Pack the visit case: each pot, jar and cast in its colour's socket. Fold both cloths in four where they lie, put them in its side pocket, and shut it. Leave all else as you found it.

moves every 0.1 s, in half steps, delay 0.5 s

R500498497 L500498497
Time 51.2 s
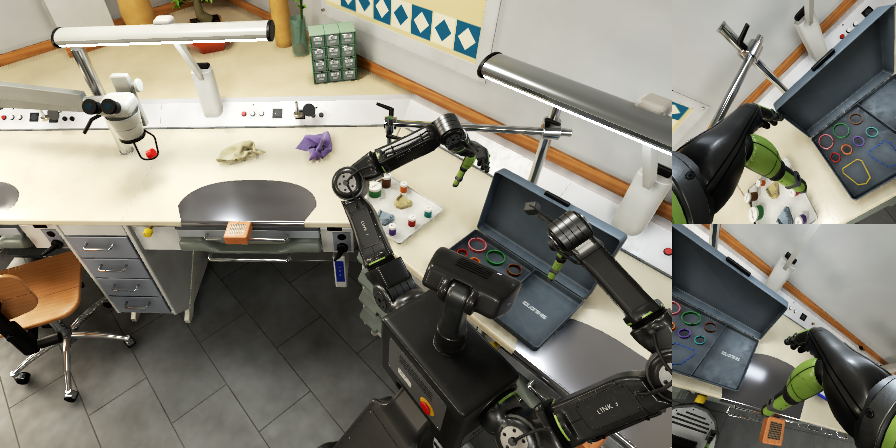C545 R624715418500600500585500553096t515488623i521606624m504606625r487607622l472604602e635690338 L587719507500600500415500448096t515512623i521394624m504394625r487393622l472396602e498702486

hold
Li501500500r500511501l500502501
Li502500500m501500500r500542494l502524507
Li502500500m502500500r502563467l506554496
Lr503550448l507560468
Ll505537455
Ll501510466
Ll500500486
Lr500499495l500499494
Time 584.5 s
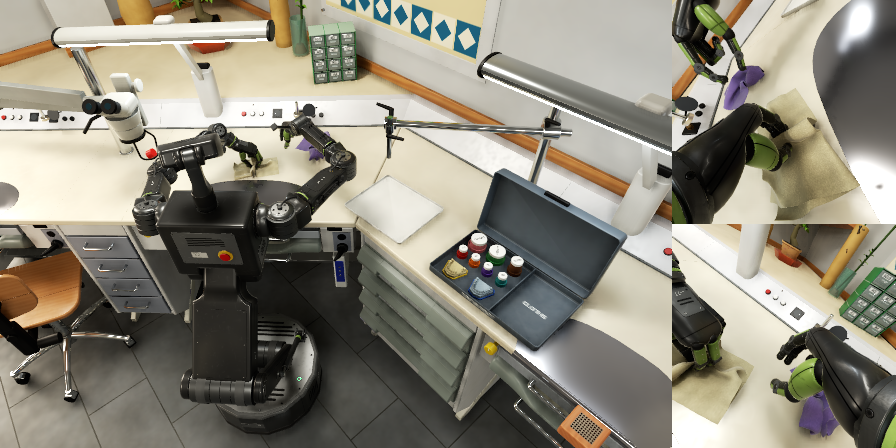C545 R428782655471595513475479595031t515524624i524570625m506570626r490540566l479539559e492747563 L391806645504600500401504489003t516458621i523440624m506440624r490459557l478459552e317764587

Lt503477488i498513495m499512494
Lt503475487i498514495m499513494
hold
L500502497501500499500t504475486i498515494
Lt504474486i498516494m500514494r499500499l500500499
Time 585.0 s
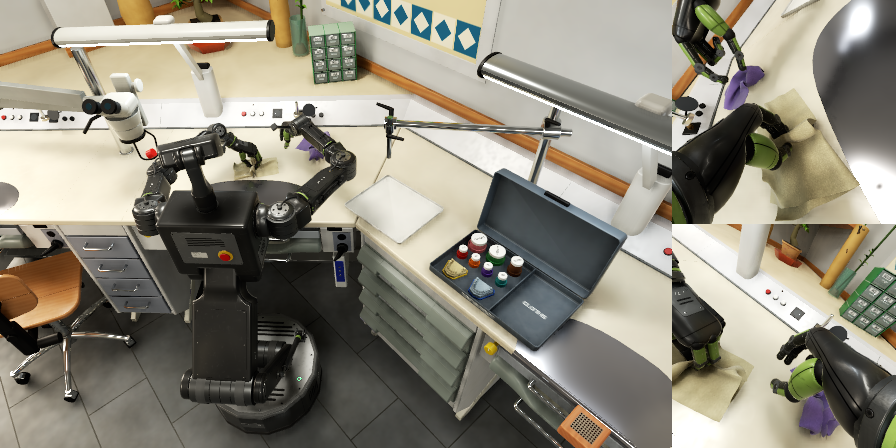C545 R428782655471595513475479595031t515524624i524570625m506570626r490540566l479539559e492747563 L391806645504600500401504489000t516456621i523441624m506442623r490457556l478458551e317765587

hold
L499502499
Lt504473485
Lt504472485i498516493m501514492
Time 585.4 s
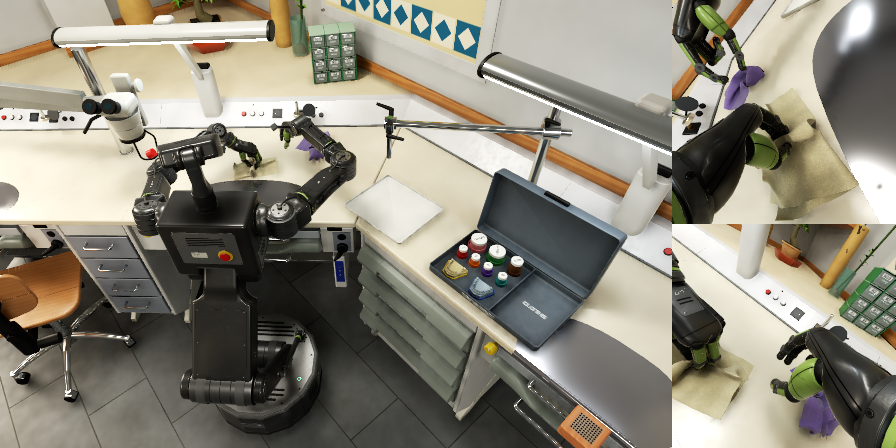C545 R428782655471595513475479595031t515524624i524570625m506570626r490540566l479539559e492747563 L391805645504600500401504489000t516456621i522442624m505443623r490457556l478458551e316765587

hold
hold
Lm495514493
L498502496
hold
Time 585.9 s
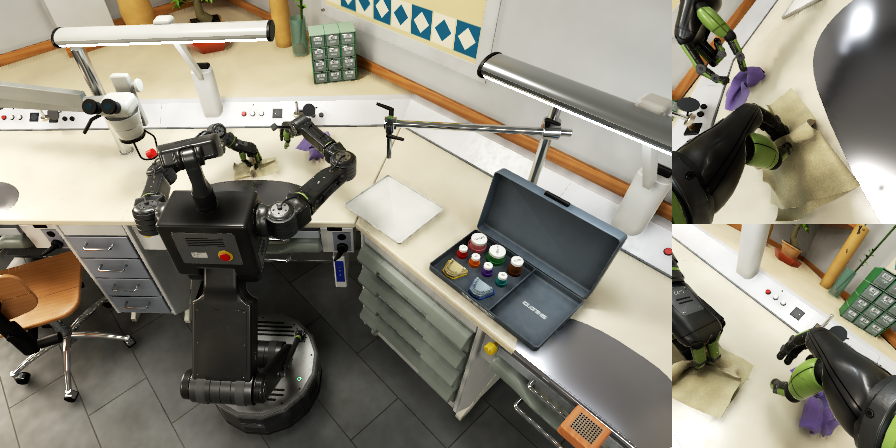C545 R428782655471595513475479595031t515524624i524570625m506570626r490540566l479539559e492747563 L391805645505600501401505489000t516456622i523442625m506444624r490457556l478458551e316765587

hold
hold
hold
L500500497
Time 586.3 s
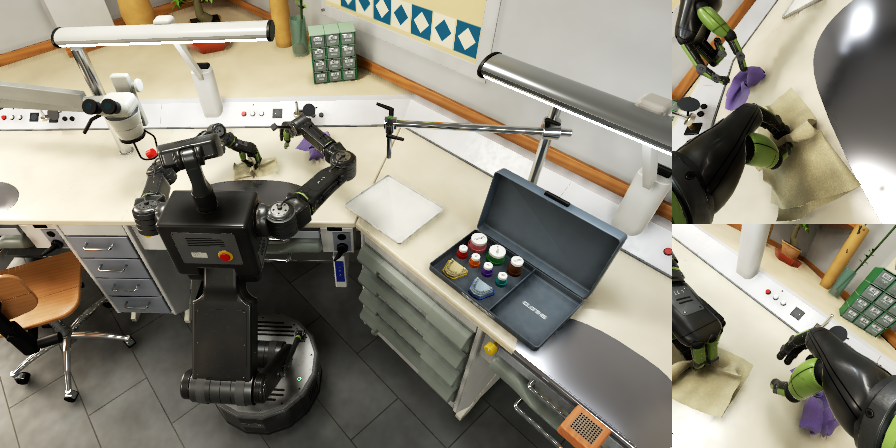C545 R428782655471595513475479595031t515524624i524570625m506570626r490540566l479539559e492747563 L391805645505600501401505489000t517456622i524442625m504445624r490457556l478458551e316765587

L500496497
L499490499
L499484499
L500480497
L498478496
L498480496
L499482499
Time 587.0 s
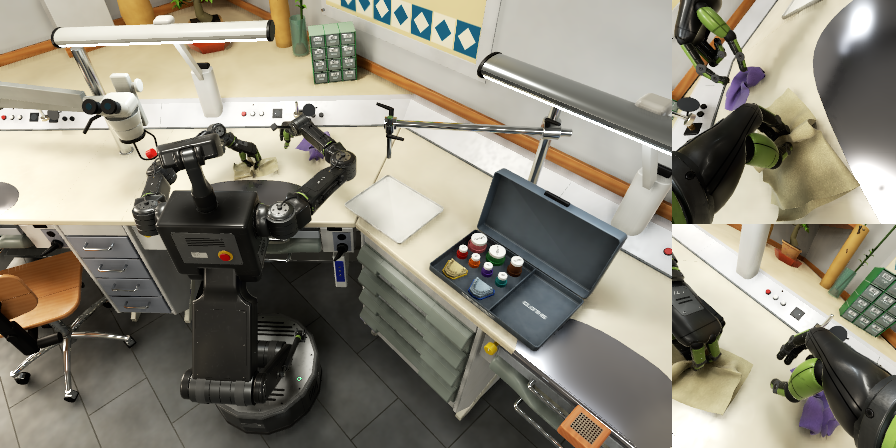C545 R428782655471595513475479595031t515524624i524570625m506570626r490540566l479539559e492747563 L391805645505600500401505489000t517456622i524442625m503446623r490457556l478458551e316764587

L499486499
L499490499
L500494497
hold
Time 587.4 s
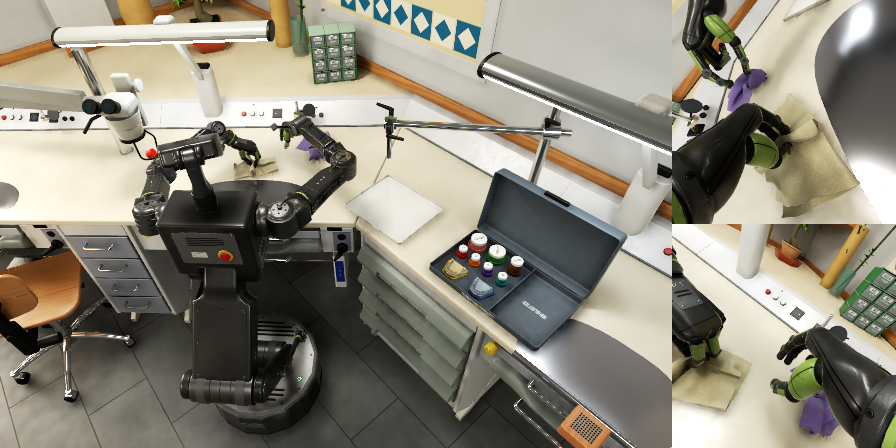C545 R428782655471595513475479595031t515524624i524570625m506570626r490540566l479539559e492747563 L391802645504600501401504489000t517455622i524441625m503446623r490457556l478458551e316763587

hold
hold
hold
hold
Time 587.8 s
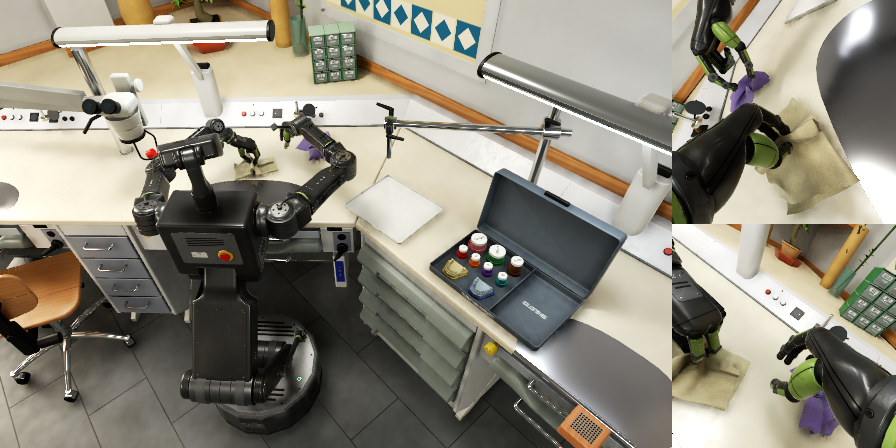C545 R428782655471595513475479595031t515524624i524570625m506570626r490540566l479539559e492747563 L391799645504600501401504489000t517455622i524441625m503446623r490457556l478458551e316762588

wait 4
L500492497
L498484496
L498474496499500501500
L500470497
L500468497e504476504
L500466497501500501500
L500466497
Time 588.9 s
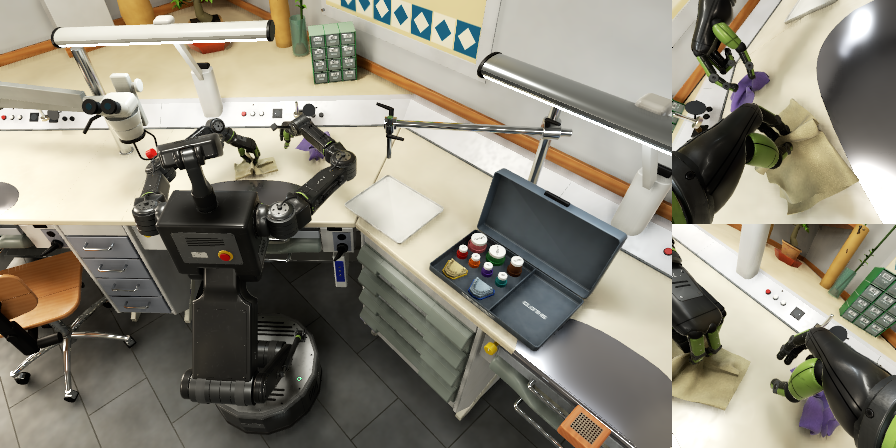C545 R428782655471595513475479595031t515524624i524570625m506570626r490540566l479539559e492747563 L391799645504600501401504489000t517455622i524441625m503446623r490457556l478458551e316761588

L498466496499500501500
L498466496499498501500
L498466496500498503500
L495468493500496503500
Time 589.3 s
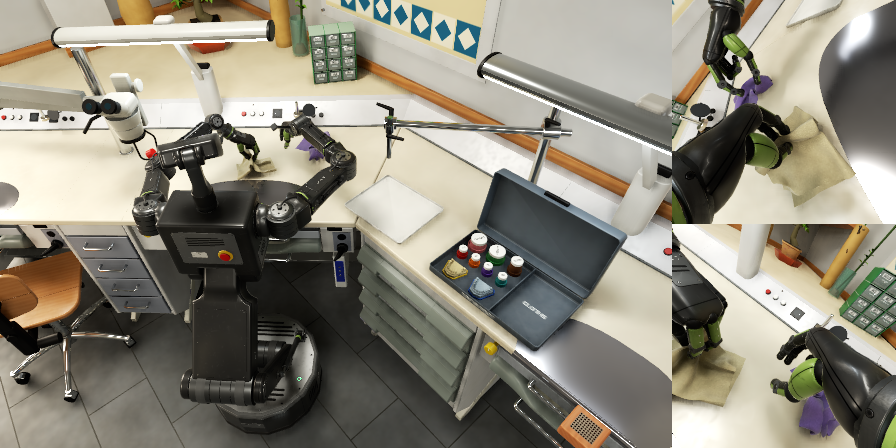C545 R428782655471595513475479595031t515524624i524570625m506570626r490540566l479539559e492747563 L391793644503600500401503488000t517455622i524441625m503446623r490457556l478458551e316757588

L491466492500490503500
L487464491499488504500
L487464491499488504500
L487466491499486504500
